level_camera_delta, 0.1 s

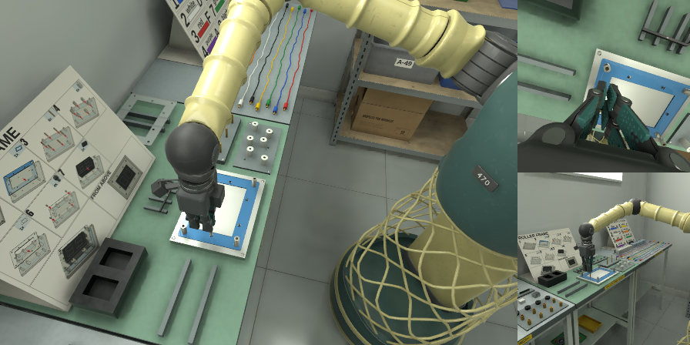R -82 637 374, 0 100 0, 22 0 98, 5. Base. Camera 1568, 5 77 63, 100 -6 0

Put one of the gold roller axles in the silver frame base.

R500505500500500500495 B500500500
